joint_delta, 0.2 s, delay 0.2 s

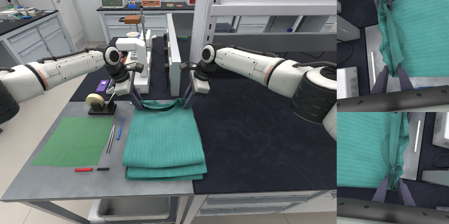R joints 88 11 -99 42 106 -68 -67, 659 -79 927, 13 26 -96, 99 6 15, 28. L joints 86 21 -94 53 100 -69 -58, 647 128 928, 15 -26 -95, -99 -6 -14, 28. Torso joints 403. Base. Head 0 45. Camera 152 0 1375, 71 0 -70, 0 -100 0

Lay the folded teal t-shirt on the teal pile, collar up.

R500501501505481531501500 L501502499508475530505500 B500500500
